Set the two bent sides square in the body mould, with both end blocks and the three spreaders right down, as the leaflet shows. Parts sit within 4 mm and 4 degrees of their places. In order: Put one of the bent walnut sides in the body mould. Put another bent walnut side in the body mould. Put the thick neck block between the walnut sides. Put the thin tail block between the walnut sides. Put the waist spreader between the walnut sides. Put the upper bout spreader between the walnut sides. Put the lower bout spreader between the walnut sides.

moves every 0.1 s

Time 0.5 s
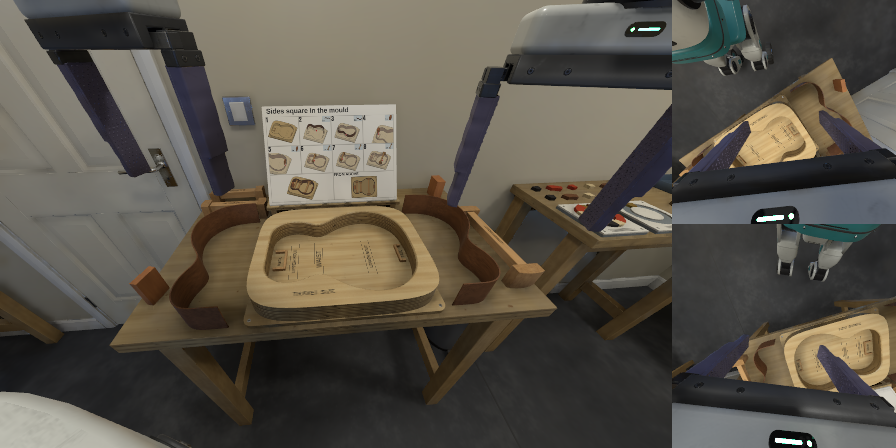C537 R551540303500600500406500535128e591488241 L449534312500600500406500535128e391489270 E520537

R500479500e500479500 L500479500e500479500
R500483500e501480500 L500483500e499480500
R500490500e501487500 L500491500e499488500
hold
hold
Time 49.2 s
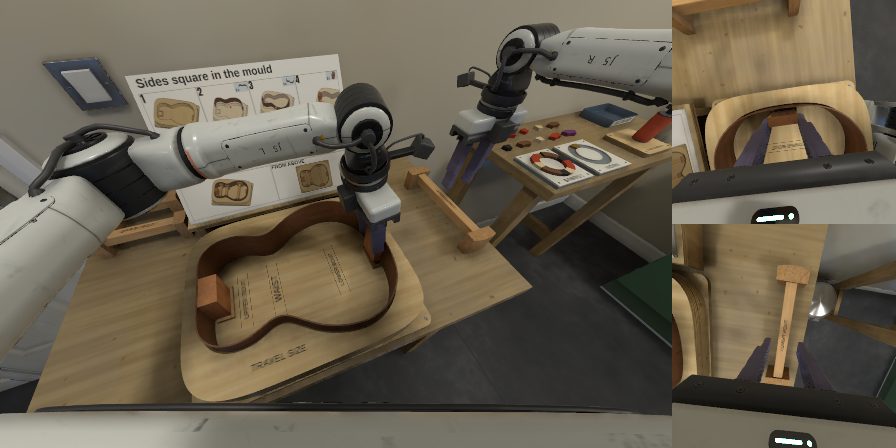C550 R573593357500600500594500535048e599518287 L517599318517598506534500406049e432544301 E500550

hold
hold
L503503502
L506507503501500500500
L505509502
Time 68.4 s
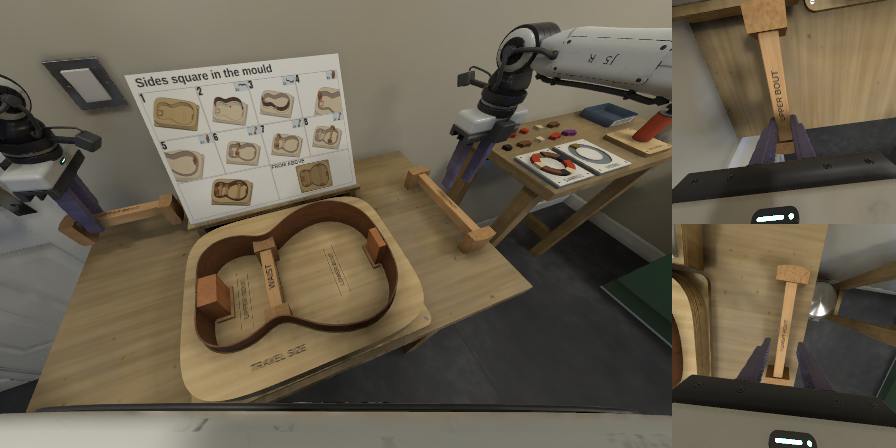C550 R573593357500600500594500535048e599518287 L366596328483598494535500406023e367537258 E500550

L507448485500493499500
L512457475500489499500
L517468466499486500500
L520480460499483500500
L522489458499481499500e492496474
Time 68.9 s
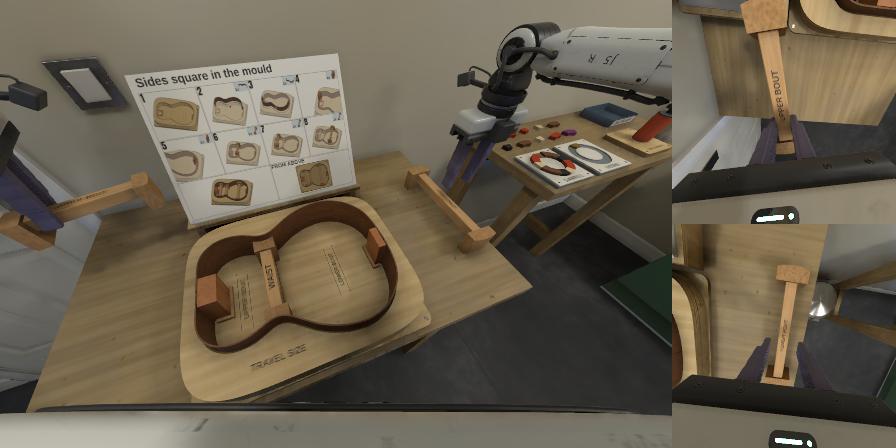C550 R573593357500600500594500535048e599518287 L374577311485598491557501418023e364533249 E500550

L524496458499480499500e493495474
L528500460499479499500e495495475
L533501464499479499500e496497481
L537500469499479499500e498498489
L540501474499478499500
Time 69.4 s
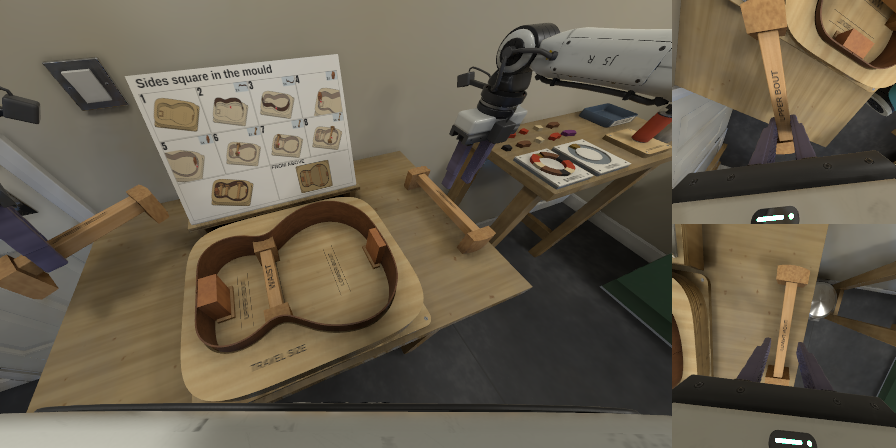C550 R573593357500600500594500535048e599518287 L391577291490599486585501447023e361531238 E500550

L543501479499478499500
L547501484499479499500
L548500488499479498500
L550500491500479498500
L551501493500480499500
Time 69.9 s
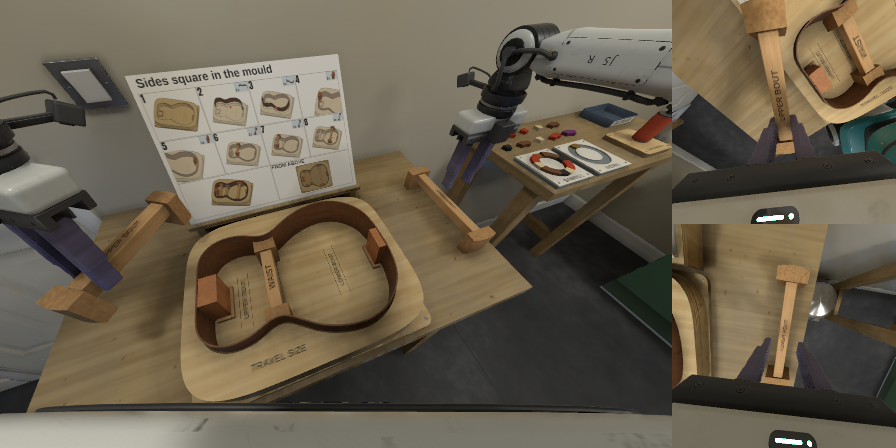C550 R573593357500600500594500535048e599518287 L414577284496598483598501480023e363528245 E500550

L551500495500481499500e511485527
L551500497500480498500
L551502497500480499500
L551505497500481499500
L548512497500482498500
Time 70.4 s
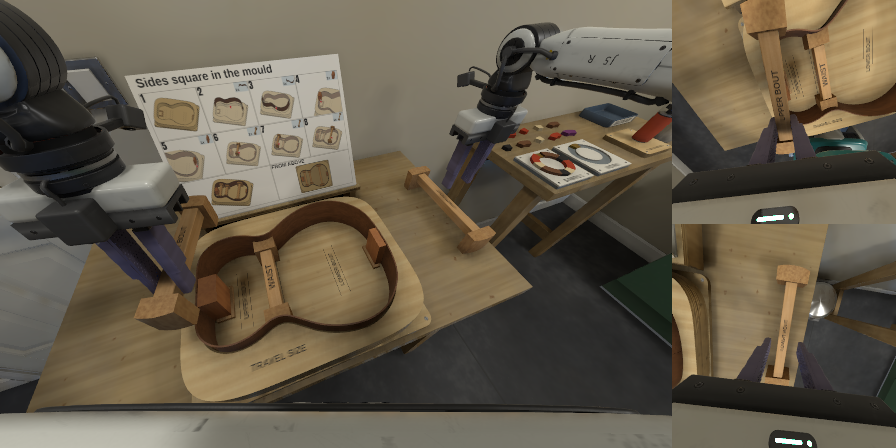C550 R573593357500600500594500535048e599518287 L441578282502599483599501517023e372520262 E500550

L543520497500483498500
L528524498500489499500e514499519
L514522500500495499500e506502509
L506514500
hold
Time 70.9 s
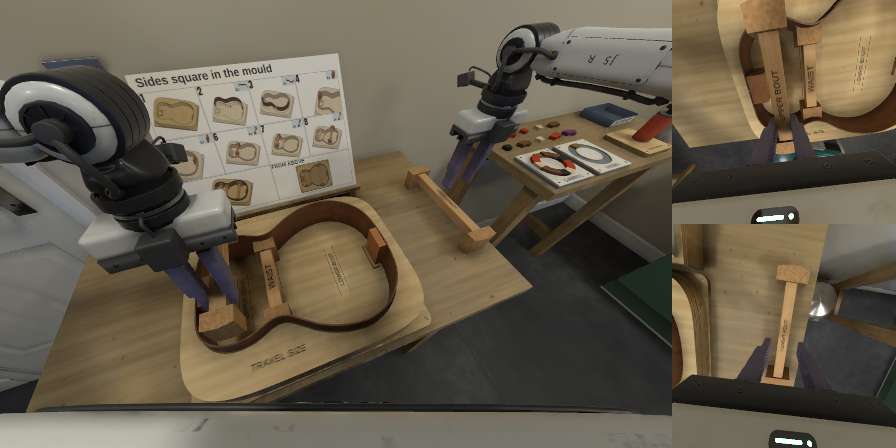C550 R573593357500600500594500535048e599518287 L454588281506598483594500534023e378520271 E500550

hold
hold
L500504500500499500500
L500509500
L501510500
L501510500
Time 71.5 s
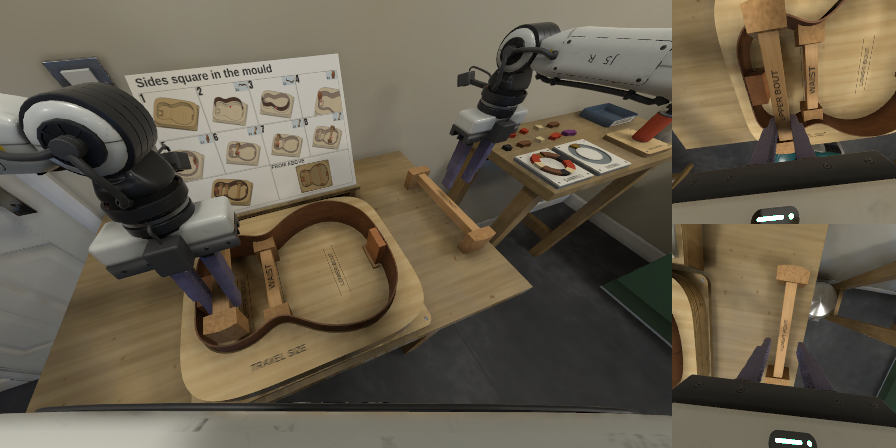C550 R573593357500600500594500535048e599518287 L454591281506598483594500535023e378521272 E500550

L500514500
L499519500
L500523500
L500525500
L500524500
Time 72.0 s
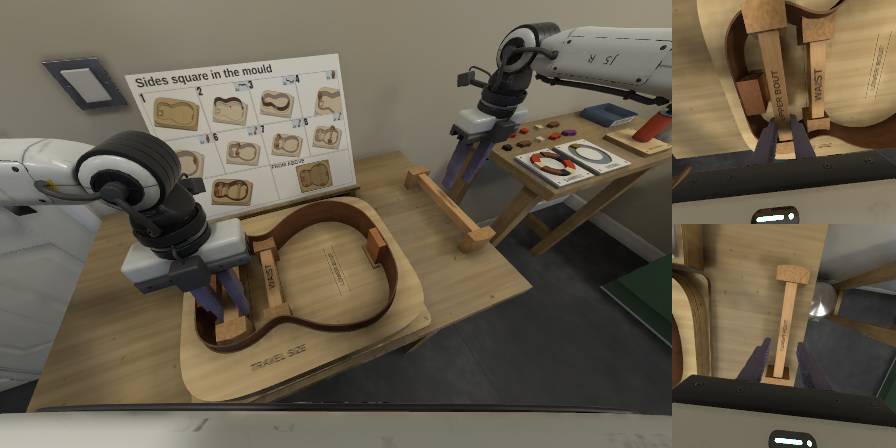C550 R573593357500600500594500535048e599518287 L454601281506598483594500535023e378526273 E500550

L500522500
L500517500
L500511500
L500505500
hold
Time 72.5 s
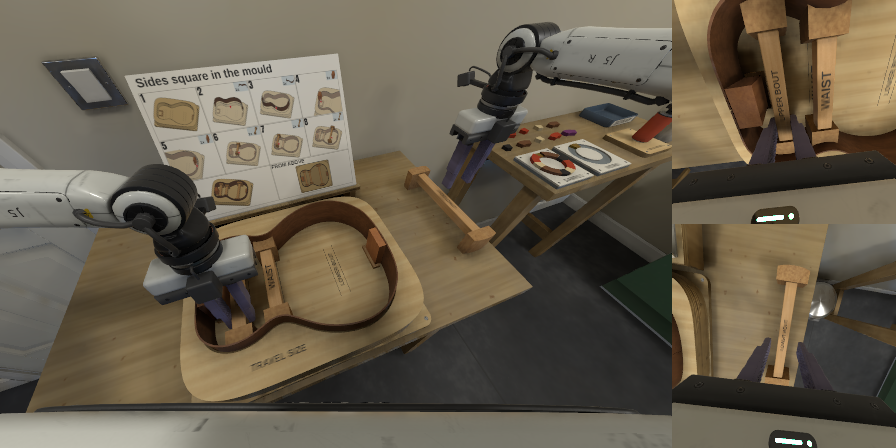C550 R573593357500600500594500535048e599518287 L454610281506598483594500535023e378530274 E500550

hold
L500500500
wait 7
L500500500500500500523
hold
hold
hold
hold
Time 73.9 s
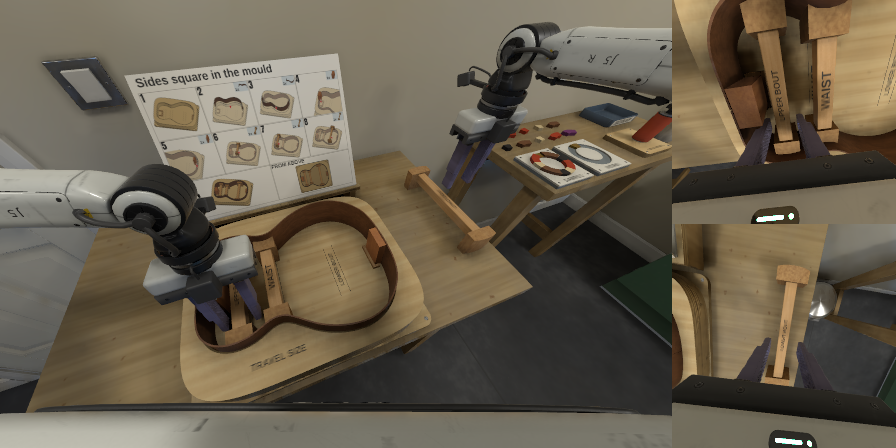C550 R573593357500600500594500535048e599518287 L454610281506598483594500535046e378530274 E500550

hold
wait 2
R499511501 L500489500
R499522502 L499478501
R499530502 L494468502
R499533502 L487462504
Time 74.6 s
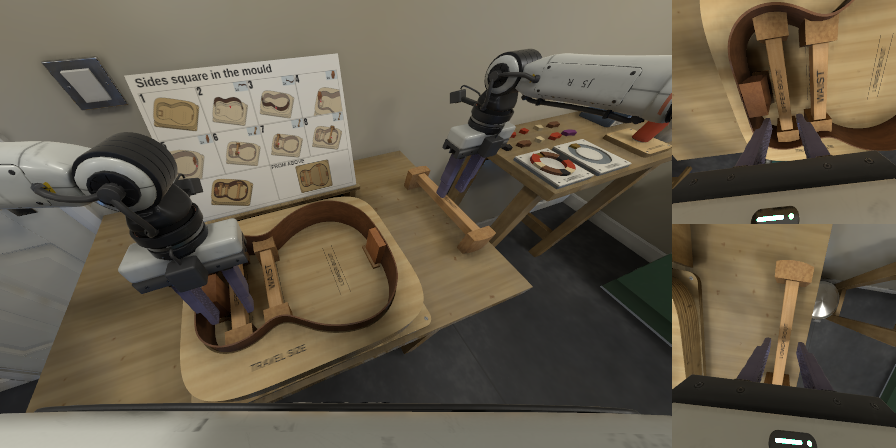C550 R573603358500600500594500535048e598522288 L452599281507598484594500535046e377527272 E500550

R499528501 L477467507
R499520500 L468476510500500500524
R500515500 L458487514
R500513500501500500460 L451495516500500501500
R500508500500500500460 L447499519502500502500
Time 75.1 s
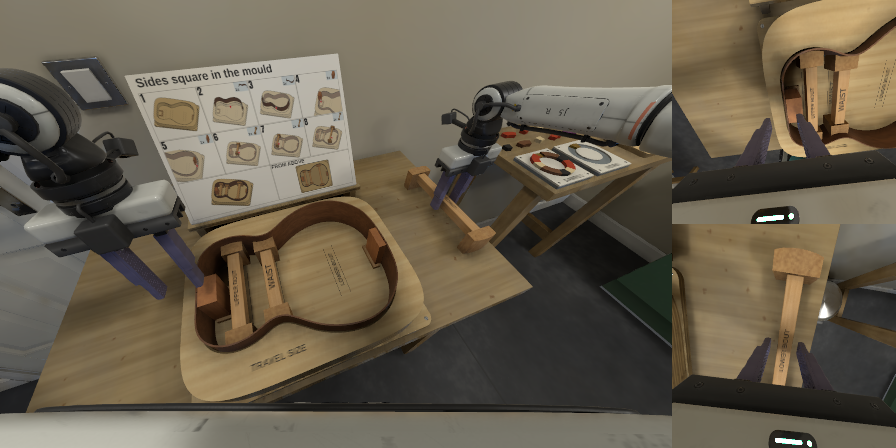C550 R573613358500600500594500535048e598527289 L431590288507599484594499535046e367527256 E500550

R500502500500500500460 L446500520503500502500
L445500521505500503500
R500499500500500500464 L446500522506500504500
L447500523507500504500
L450501522508500504500
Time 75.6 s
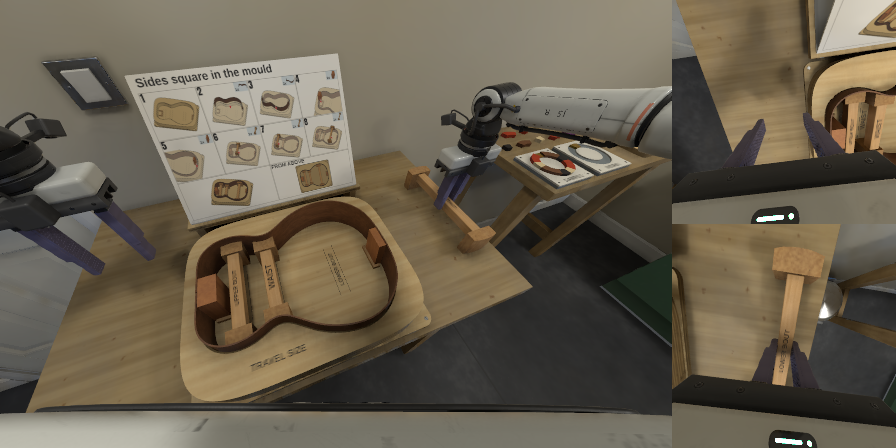C550 R573613358500600500594500535023e598527289 L402590300503600494594499535070e362532241 E500550

L460501517506500503500
L473500512504500503500
L486500507503500502500
hold
hold
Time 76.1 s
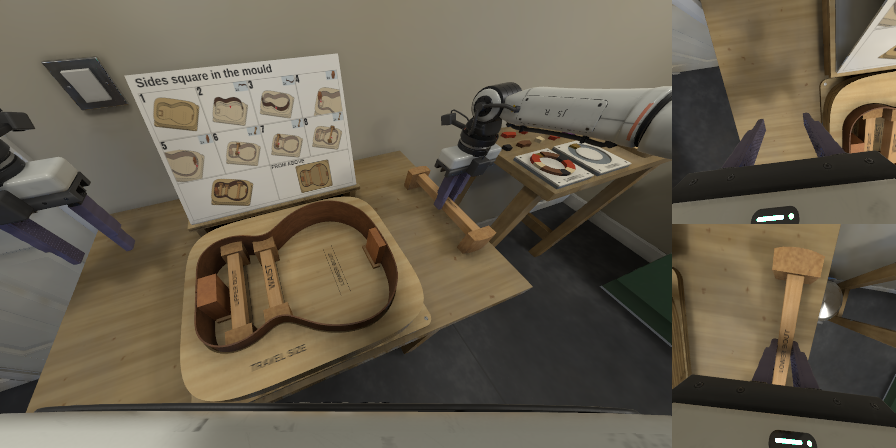C550 R573613358500600500594500535023e598527289 L391590305500600500594500535070e361534237 E500550

hold
hold
R499488500
R498474498
R491462494
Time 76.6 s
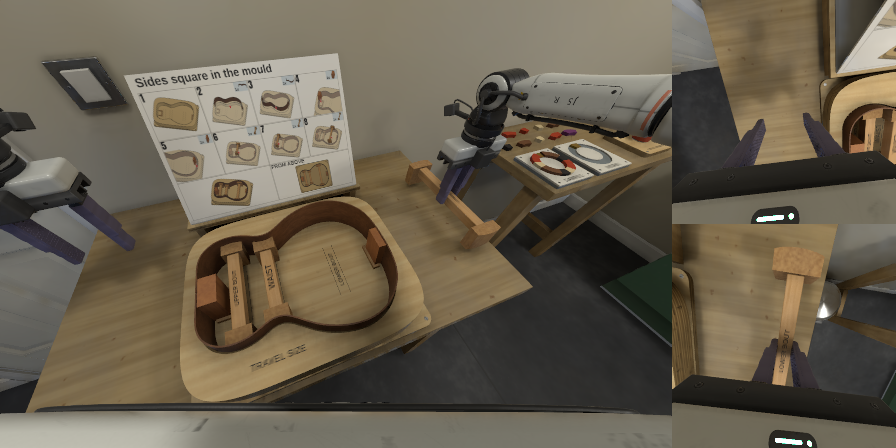C550 R572606357500600500594500535023e598525289 L392590305500600500594500535070e361534237 E500550

R482457489
R473461483e500475493
R466469478e498477494
R459477473e496482496
R453483470e493486499
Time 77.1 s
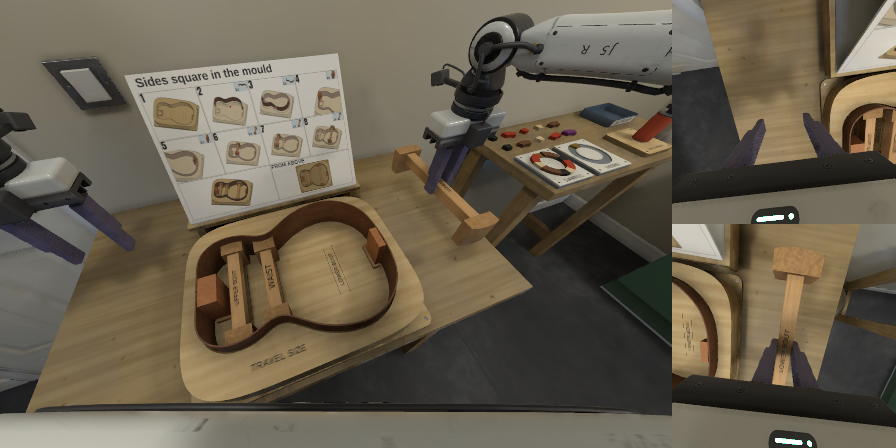C550 R553589346500600500594500534023e598513285 L392590305500600500594500535070e361534237 E500550

R450489469e489486501
R449494468
R448497467
R448499467
R448499467
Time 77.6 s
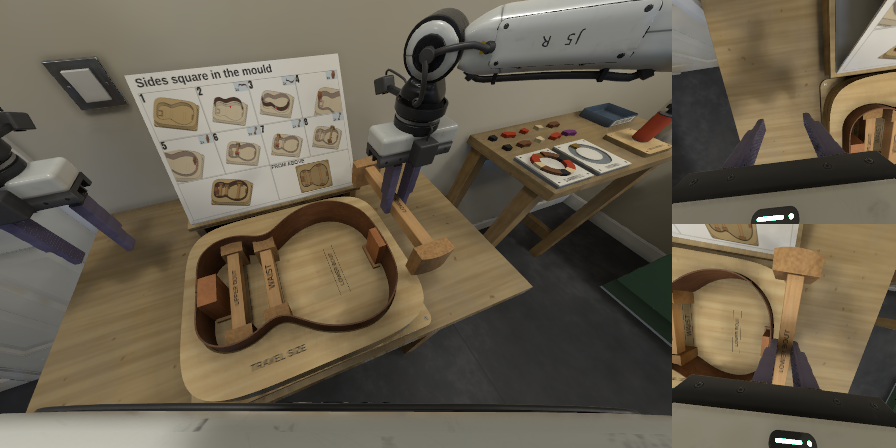C550 R525586328500600500594500534023e589506288 L392590305500600500594500535070e361534237 E500550

R448499467
R449500468500500501500e467490507
R452502469e466491506
R462504475e471496505
R475505484e480499503
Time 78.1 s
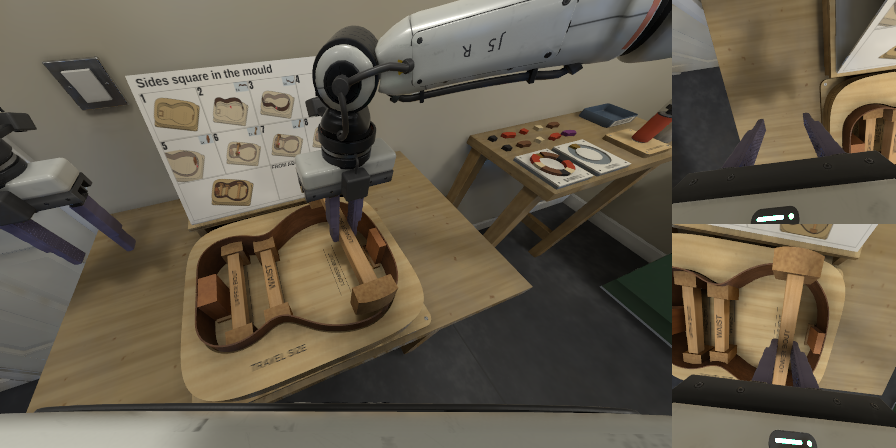C550 R500588312500600500594500534023e572502292 L392590305500600500594500535070e361534237 E500550

R488503493
R497500498
hold
R500500500
hold
hold
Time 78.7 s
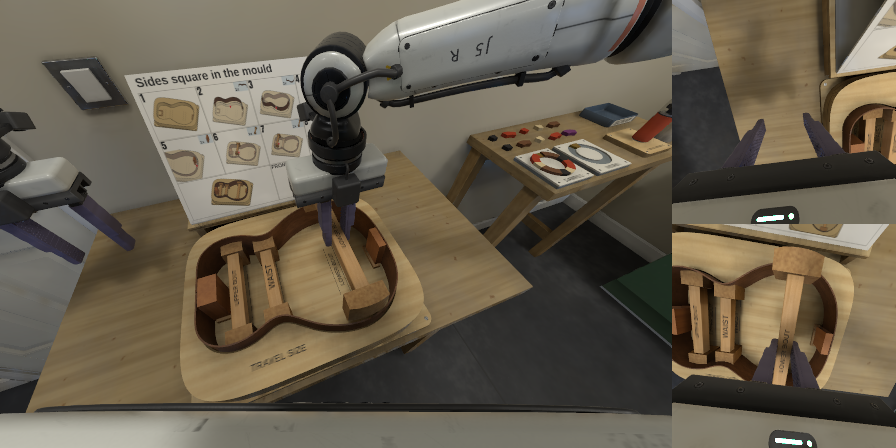C550 R498588311499600500594501534023e569502292 L392590305500600500594500535070e361534237 E500550

R500503501500501500500
R499508502
R499510502
R500511501
R500514500
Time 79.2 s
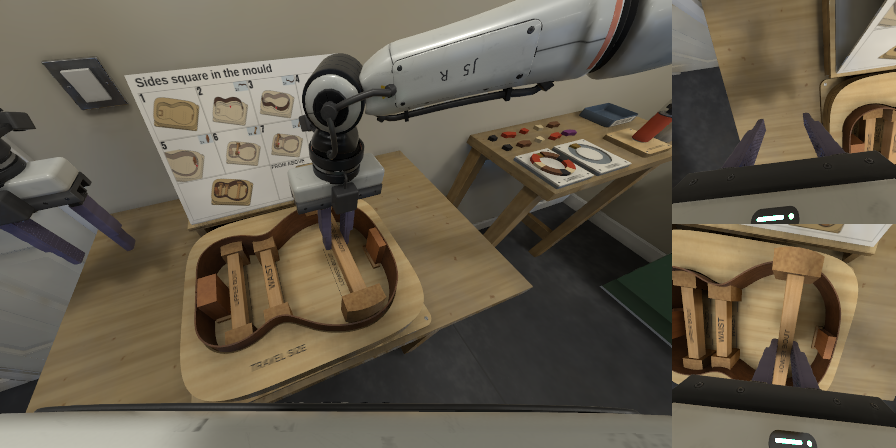C550 R498594312499600500594501533023e568504293 L392590305500600500594500535070e361534237 E500550

R500517500
R500522500
R500525500
R500525499
R500522500
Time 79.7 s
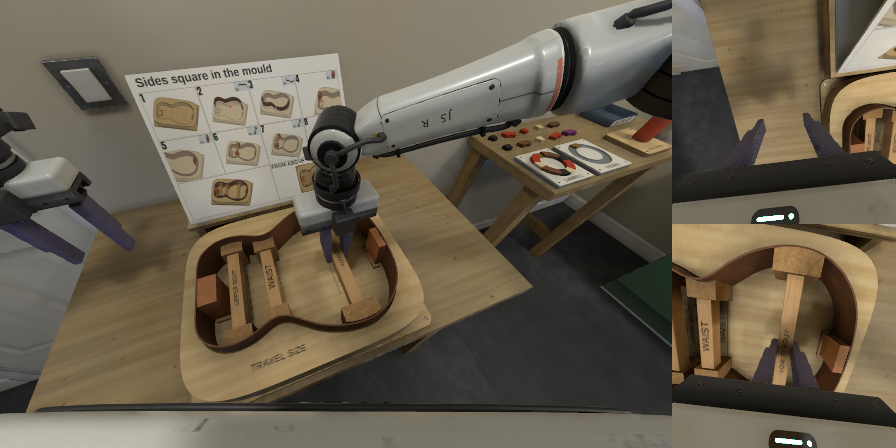C550 R498607311499600500594501534023e566510296 L392590305500600500594500535070e361534237 E500550

R500517500
R500511500
R500505499
hold
R500501500
hold
R500499500
hold
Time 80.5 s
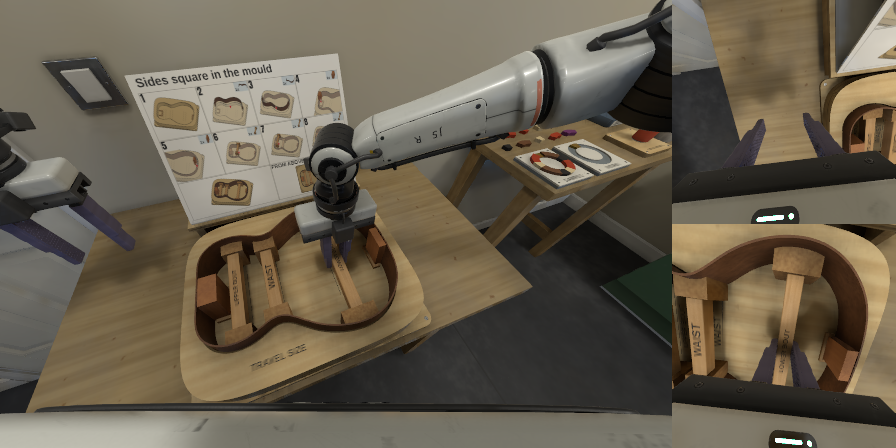C550 R498610311500600500594500534023e565513297 L392590305500600500594500535070e361534237 E500550

hold
hold
R500500500500500500523
hold
hold
hold
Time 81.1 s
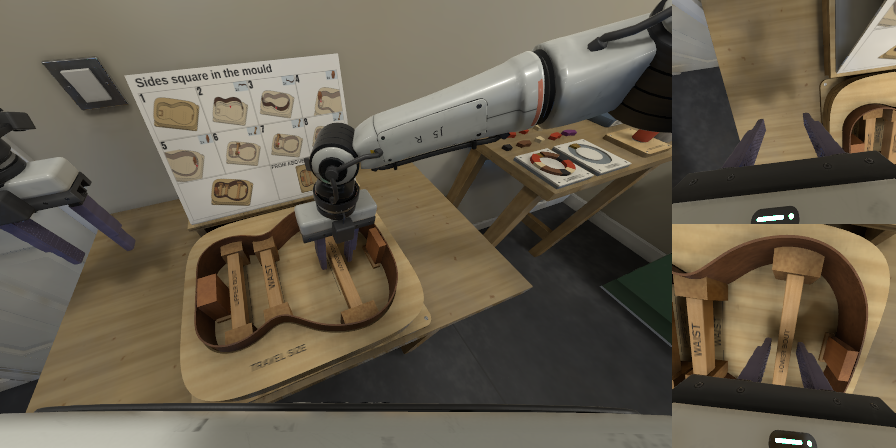C550 R498610311499600500594501534046e566513297 L392590305500600500594500535070e361534237 E500550

hold
hold
R500489500
R500476500
R500467499
R500464499
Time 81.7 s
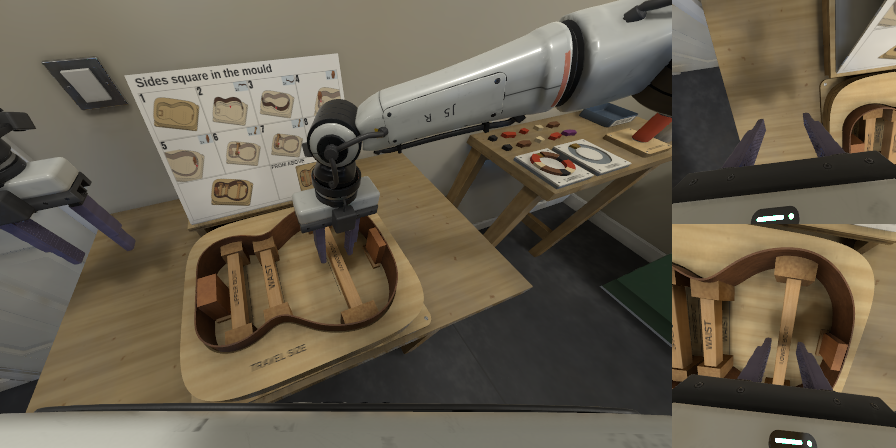C550 R498601311499600500594501534046e567508295 L392590305500600500594500535070e361534237 E500550

R506474499
R516487499499500499523
R533494502
R548497504
R556497505
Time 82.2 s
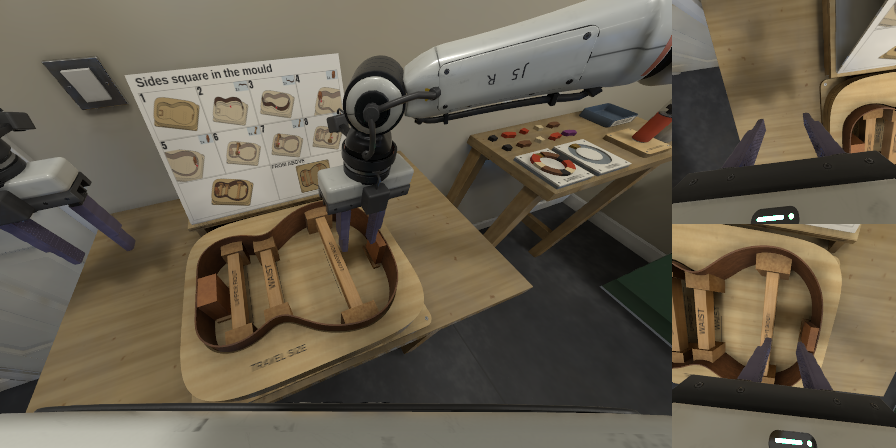C550 R511593312500600500594500534054e581505291 L392590305500600500594500535070e361534237 E500550

R559496505e550500478
R560496505e548501474
R560496505e545505472
R559496505e542508471
R555496505e536509472
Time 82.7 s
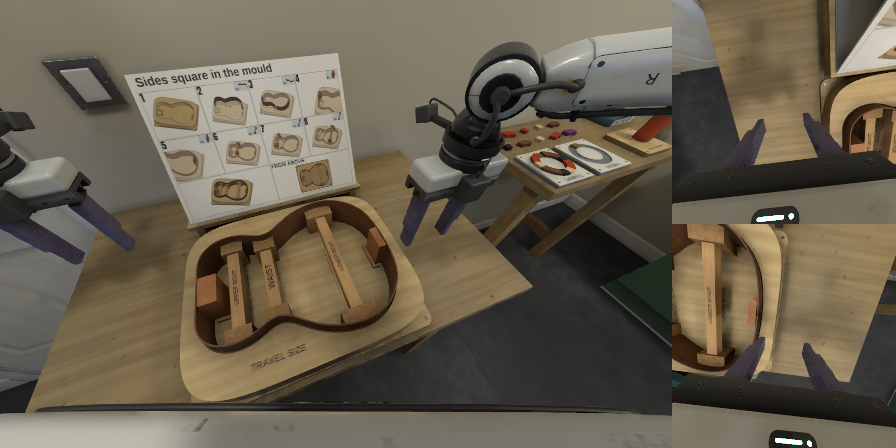C550 R544591315499600500594501534069e607507276 L392590305500600500594500535070e361534237 E500550

R544497504e526509478
R530498503e516504484
R515499502e506501493
hold
hold
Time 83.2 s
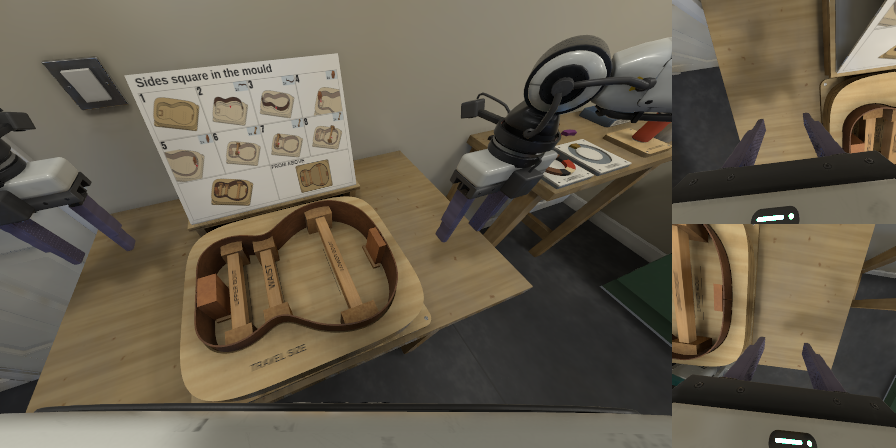C550 R559590316500600500594500534069e616510268 L392590305500600500594500535070e361534237 E500550

hold
R500500500
hold
hold
hold
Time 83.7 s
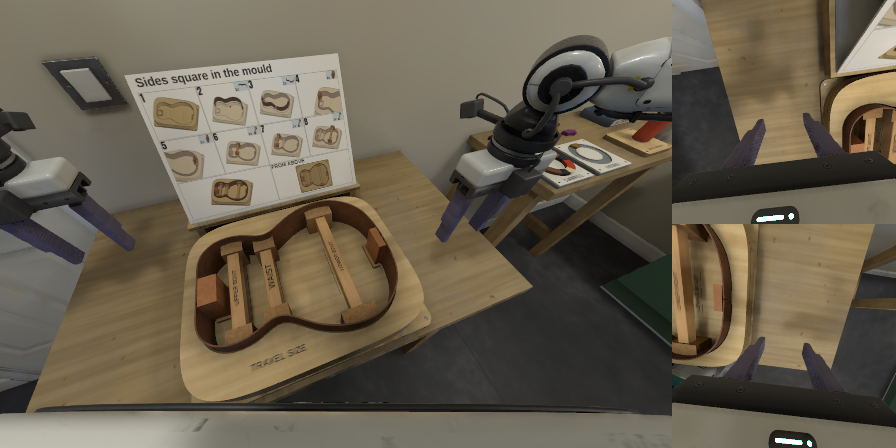C550 R559590316500600500594500534069e615510269 L392590305500600500594500535070e361534237 E500550

hold
hold
hold
hold
hold
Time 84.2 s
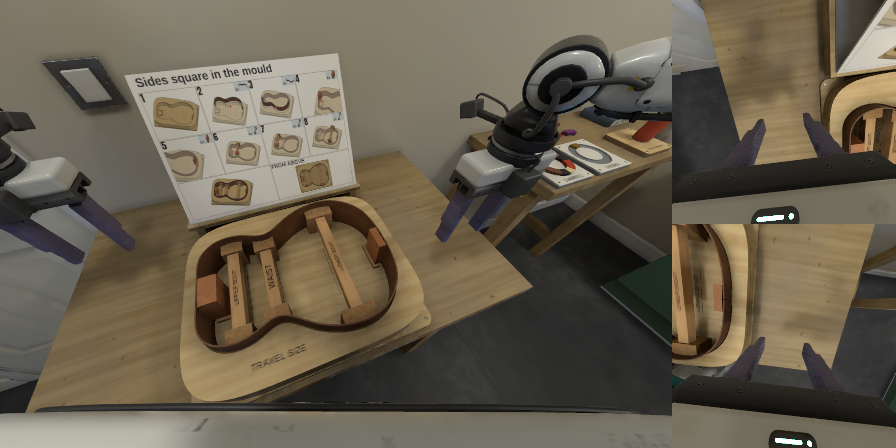C550 R559590316500600500594500534069e615510269 L392590305500600500594500535070e361534237 E500550

done
